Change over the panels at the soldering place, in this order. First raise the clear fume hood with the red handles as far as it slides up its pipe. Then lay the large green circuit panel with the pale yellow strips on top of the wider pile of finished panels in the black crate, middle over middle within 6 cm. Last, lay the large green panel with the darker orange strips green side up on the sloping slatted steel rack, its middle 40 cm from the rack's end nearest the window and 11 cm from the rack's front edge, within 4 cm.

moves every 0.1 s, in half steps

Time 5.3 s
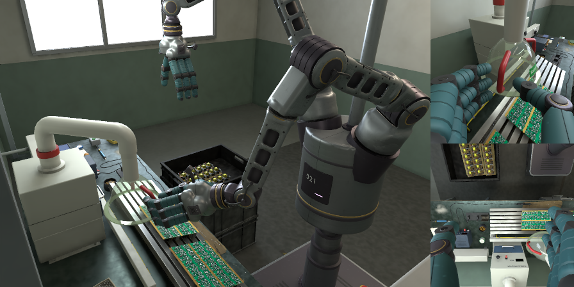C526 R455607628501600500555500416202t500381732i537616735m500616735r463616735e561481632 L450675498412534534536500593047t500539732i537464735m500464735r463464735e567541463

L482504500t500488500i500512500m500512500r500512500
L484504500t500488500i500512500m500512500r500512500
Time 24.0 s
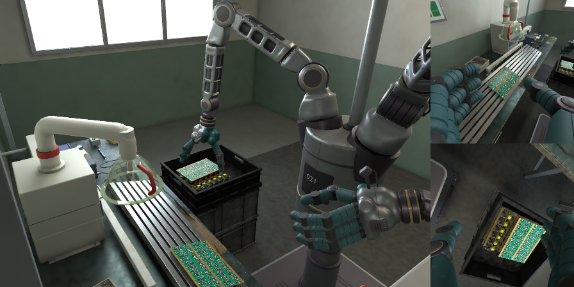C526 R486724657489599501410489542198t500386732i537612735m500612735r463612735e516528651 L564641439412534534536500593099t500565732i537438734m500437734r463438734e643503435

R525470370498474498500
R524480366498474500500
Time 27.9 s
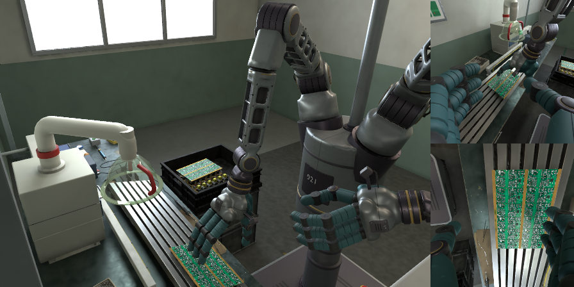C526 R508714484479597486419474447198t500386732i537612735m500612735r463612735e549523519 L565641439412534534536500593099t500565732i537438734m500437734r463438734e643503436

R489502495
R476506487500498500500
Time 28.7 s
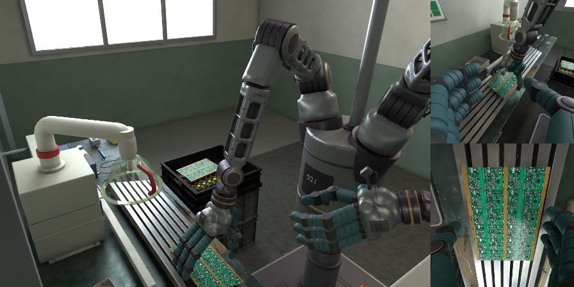C526 R495723474479597487419475447198t500386732i537612735m500612735r463612735e548534512 L565641439412534534536500593099t500565732i537438734m500437734r463438734e643503436

R491520495
R496512499
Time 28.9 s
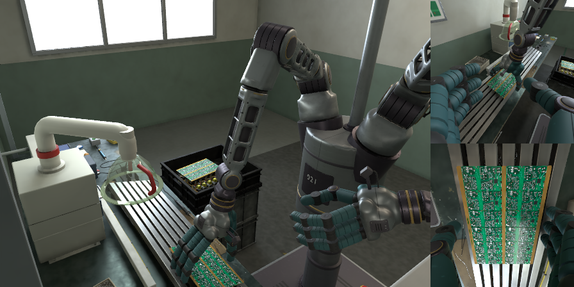C526 R494725474479597486419475447198t500386732i537612735m500612735r463612735e547537511 L565641439412534534536500593099t500565732i537438734m500437734r463438734e643503436

hold
R501498504
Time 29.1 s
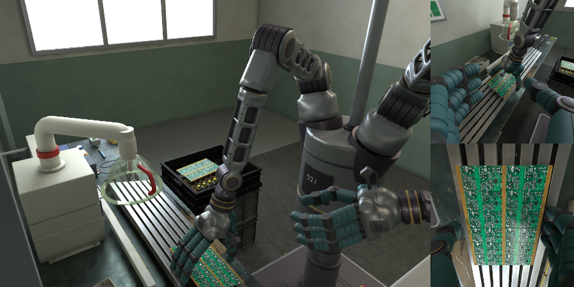C526 R493725474478597486419474447198t500386732i537612735m500612735r463612735e546537511 L565641439412534534536500593099t500565732i537438734m500437734r463438734e643503436

hold
hold
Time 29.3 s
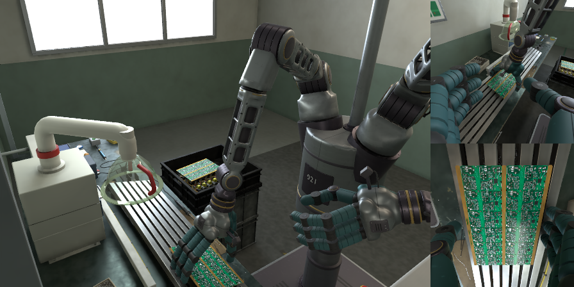C526 R493725474478597486419474447198t500386732i537612735m500612735r463612735e545537512 L565641439412534534536500593099t500565732i537438734m500437734r463438734e643503436

R502498500t500502500i500498500m500498500r500498500
Rt500508500i500492500m500493500r500492500
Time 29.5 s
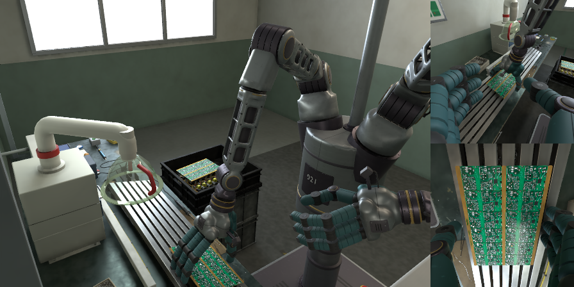C526 R494726473478597486419474447195t500387732i537611735m500611735r463611735e545537512 L565641439412534534536500593099t500565732i537438734m500437734r463438734e643503436

R502498500t500511500i500489500m500489500r500489500
Rt500510499i500489499m500489499r500489499
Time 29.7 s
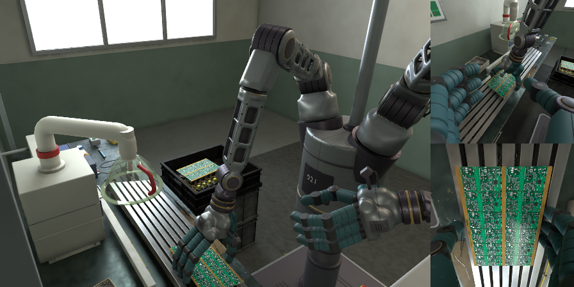C526 R494726473478597486419474447180t500395732i537603735m500603735r463603735e545538512 L565641439412534534536500593099t500565732i537438734m500437734r463438734e643503436

Rt500507499i500490499m500490499r500489499
Rt500505500i500489500m500489500r500489500
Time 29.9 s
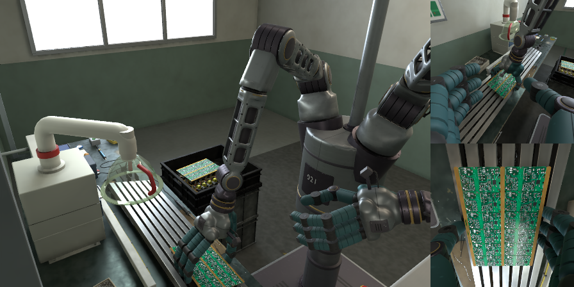C526 R494726473478597486419474447170t500398732i537596734m500597734r463596734e546538511 L565641439412534534536500593099t500565732i537438734m500437734r463438734e643503436

Rt500505500i500490500m500490500r500495500
Rt500499500i500499500m500494500r500499500
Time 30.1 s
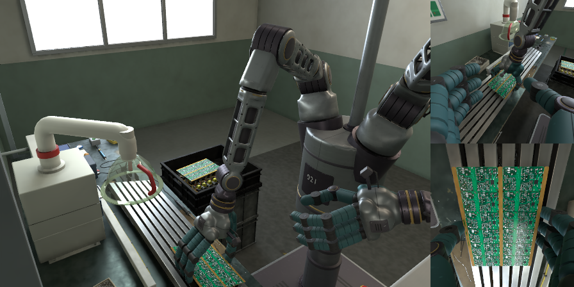C526 R494726473478597486419474447166t500398732i537592734m500592734r463593734e546538511 L565641439412534534536500593099t500565732i537438734m500437734r463438734e643503436

Rt500501501i500499500m500500501r500498500
Rt500508503i500497501m500498501r500495501
Rt500517503i500492501m500495501r500491501
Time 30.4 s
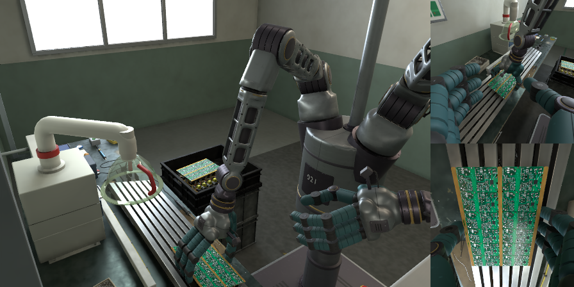C526 R494726473478597486419474447167t500397732i537593734m500593735r463593734e546538511 L565641439412534534536500593099t500565732i537438734m500437734r463438734e643503436

Rt500517503m500493501
R500496502t500519502i500489501m500490501r500488501
R502490502i500488501
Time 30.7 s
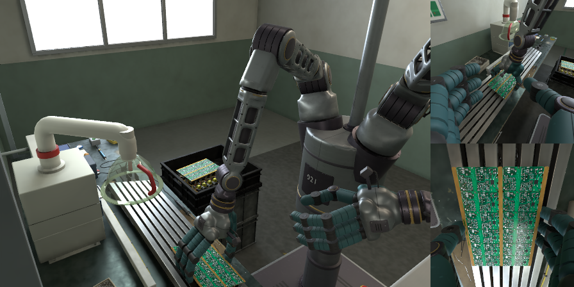C526 R494726473479597486419474447164t500399733i537592735m500592735r463592735e546538511 L565641439412534534536500593099t500565732i537438734m500437734r463438734e643503436

R503482506
R502472518i500489501
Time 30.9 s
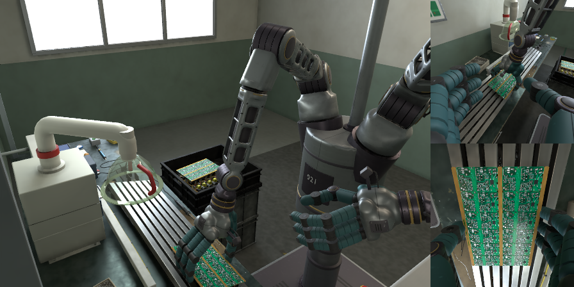C526 R494725474478597486419474447164t500399732i537591734m500591735r463591734e546537512 L565641439412534534536500593099t500565732i537438734m500437734r463438734e643503436

R498464533
R487464554
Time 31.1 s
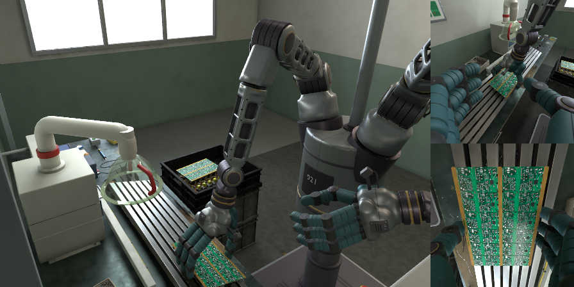C526 R494722476478596486420473447164t500399732i537591734m500591735r463591734e545533515 L565641439412534534536500593099t500565732i537438734m500437734r463438734e643503436

R478472574
R463484588
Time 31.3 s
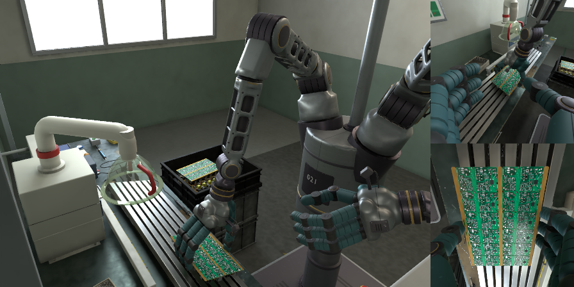C526 R492719483477596486420473447164t500398732i537591734m500591735r463591734e540530521 L565641439412534534536500593099t500565732i537438734m500437734r463438734e643503436

R452492593
R444496596
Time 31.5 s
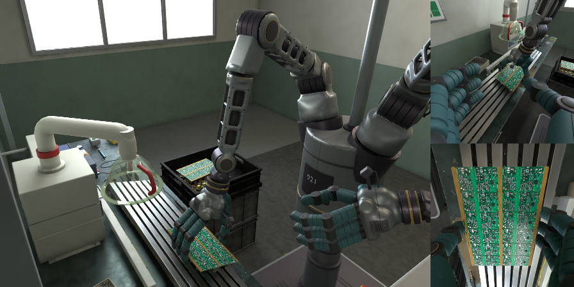C526 R487718492477596485420473447164t500398732i537591734m500591735r463591734e533528529 L565641439412534534536500593099t500565732i537438734m500437734r463438734e643503436

R442498597
R440496597
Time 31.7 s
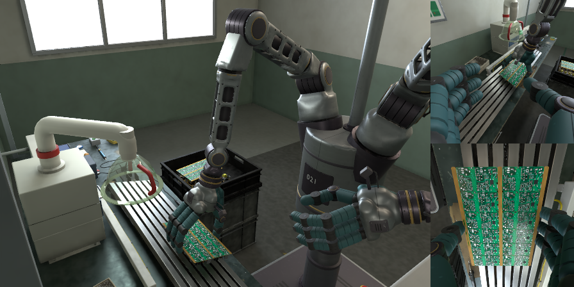C526 R481719502478596485420473447164t500398732i537591734m500591735r463591734e525528537 L565641439412534534536500593099t500565732i537438734m500437734r463438734e643503436

R440496597
R440498597500500500500
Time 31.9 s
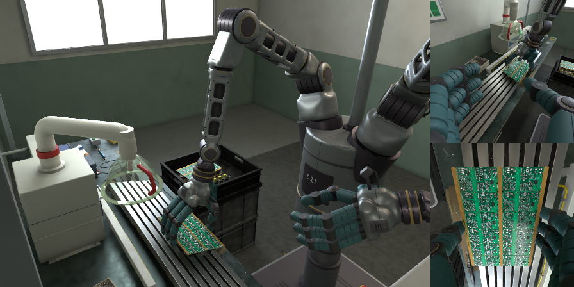C526 R475719512478596486420474446164t500398732i537591734m500591735r463591734e519528547 L565641439412534534536500593099t500565732i537438734m500437734r463438734e643503435

R440498595
R442500591
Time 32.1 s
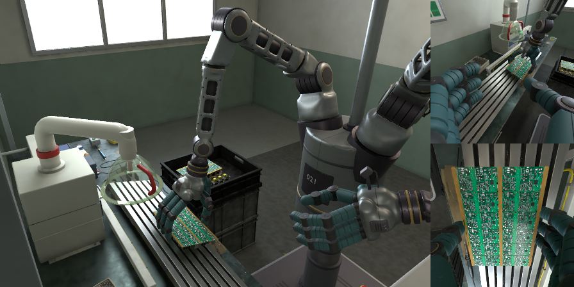C526 R469720522478596486420474446164t500398732i537591734m500591735r463591734e514529556 L565641439412534534536500593099t500565732i537438734m500437734r463438734e643503435

R442500582
R449506567
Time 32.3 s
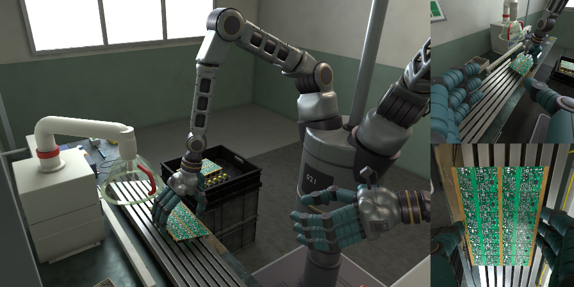C526 R463720530478597486420474446164t500398732i537591734m500591735r463591734e510530564 L565641439412534534536500593099t500565732i537438734m500437734r463438734e643503435

R452510551500502500500
R462512535
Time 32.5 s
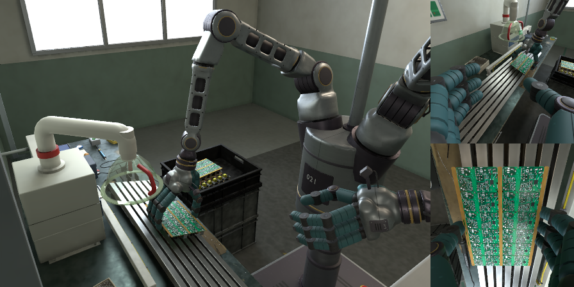C526 R458722536479597485420474446164t500398732i537591734m500591735r463591734e507532569 L565641439412534534536500593099t500565732i537438734m500437734r463438734e643503435

R469512524
R480510513
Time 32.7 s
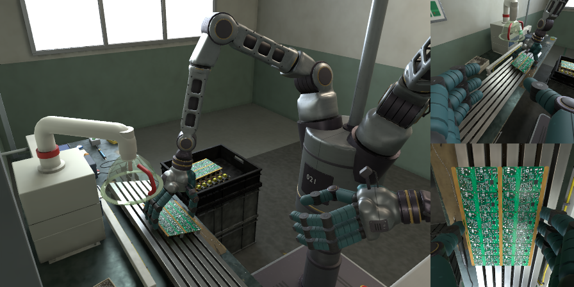C526 R454724538479597486419475446164t500398732i537591734m500591735r463591734e505534571 L564641439412534534536500593099t500565732i537438734m500437734r463438734e643503436

R486508504
R494506499
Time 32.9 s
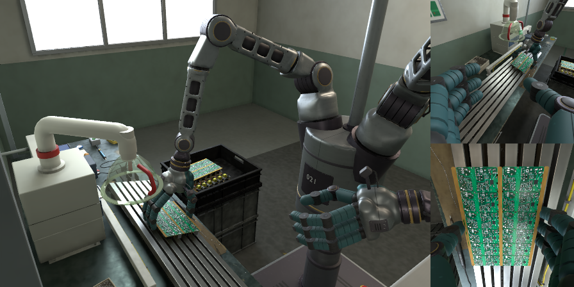C526 R452725539479597486419475446164t500398732i537591734m500591735r463591734e504536571 L564641439412534534536500593099t500565732i537438734m500437734r463438734e643503436

R498502498
hold
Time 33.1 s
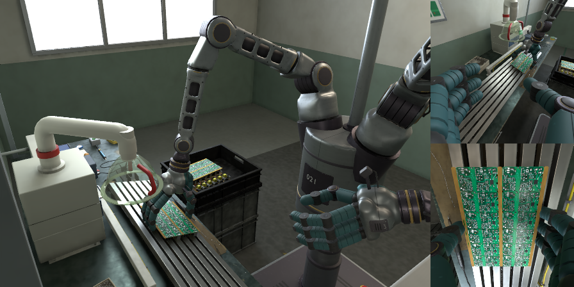C526 R452726539479597486419475446164t500398732i537591734m500591735r463591734e504537570 L565641439412534534536500593099t500565732i537438734m500437734r463438734e643503436

hold
hold
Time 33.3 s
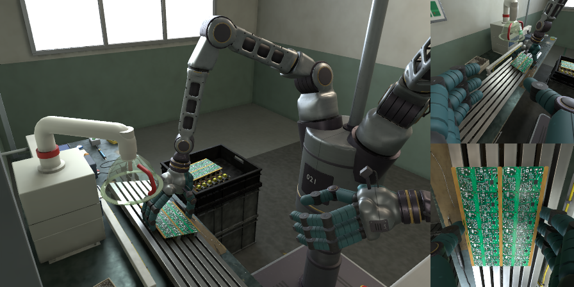C526 R452726539479597486419475446164t500398732i537591734m500591735r463591734e504537570 L565641439412534534536500593099t500565732i537438734m500437734r463438734e643503436

R500498502t500509502i500495501m500496501r500495501
R502496502t500500501i500500501m500500501r500500501
Rt500499500i500501500m500501500r500501500
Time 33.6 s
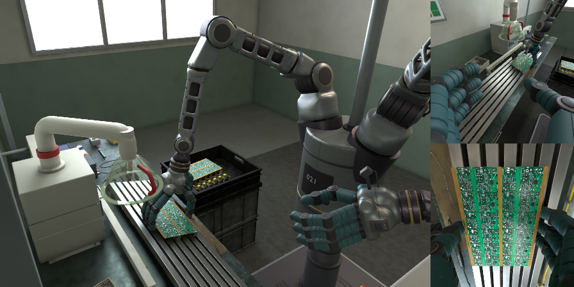C526 R452726539479597486420474446166t500397732i537591735m500592735r463591735e504537570 L565641439412534534536500593099t500565732i537438734m500437734r463438734e643503435

Rt500499500i500501500m500502500r500501500
R502494502t500499500i500502500m500502500r500502500
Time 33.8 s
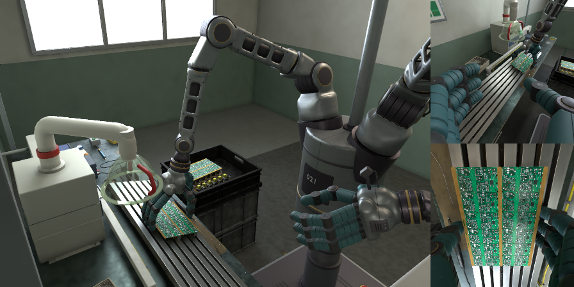C526 R452726538478597486420474446168t500396732i537592735m500593735r463593735e504537570 L565641439412534534536500593099t500565732i537438734m500437734r463438734e643503435

R505488505t500498500i500503500m500503500r500503500
R512474511t500493500i500511500m500509500r500511500
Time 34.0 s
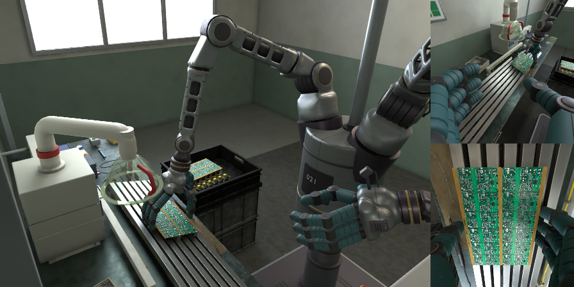C526 R452725539478597486420474447172t500395732i537594735m500595735r463595735e504536570 L564641439412534534536500593099t500565732i537438734m500437734r463438734e643503435

R522460517i500514500m500514500r500514500
R540450527t500492501i500512500m500513500r500516500
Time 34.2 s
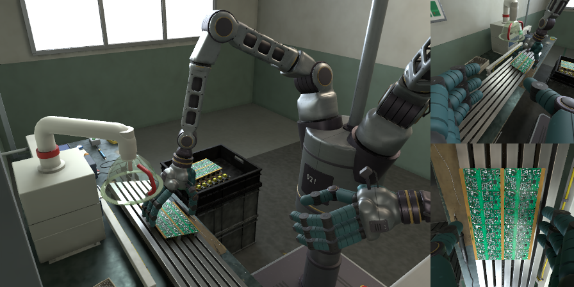C526 R455720541478596486420473447186t500390732i537605735m500604735r463605735e505532572 L564641439412534534536500593099t500565732i537438734m500437734r463438734e643503435

R555444537t500496501i500510500m500510500
R569444547t500497500m500505499r500504500
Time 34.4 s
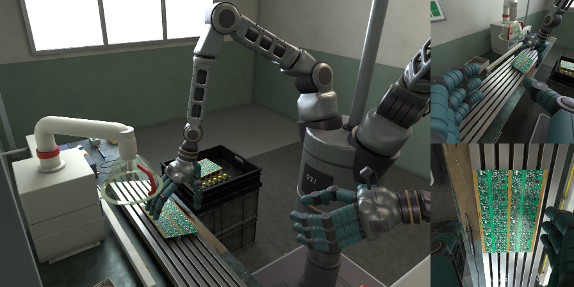C526 R461714545477596485420473447195t500387732i537610735m500610735r463612735e508526576 L565641439412534534536500593099t500565732i537438734m500437734r463438734e643503435

R578446552e527442549
R578450554
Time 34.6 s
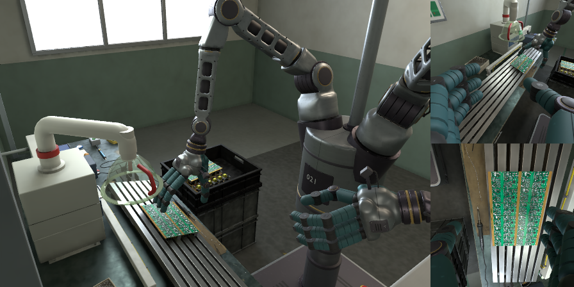C526 R469709550477596485420472447196t500387732i537612735m500611734r463612735e511519582 L565641439412534534536500593099t500565732i537438734m500437734r463438734e643503435

R571454551
R558466539
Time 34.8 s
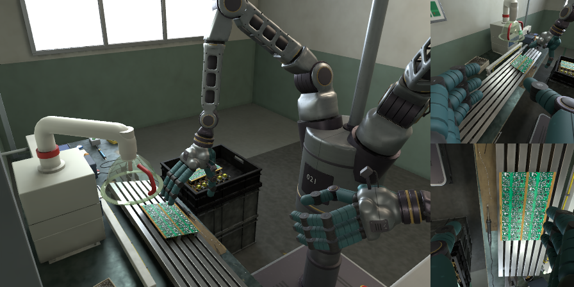C526 R476704555476596485420472447197t500386732i537612735m500612734r463612735e514514588 L565641439412534534536500593099t500565732i537438734m500437734r463438734e643503435

R542476529
R524486517
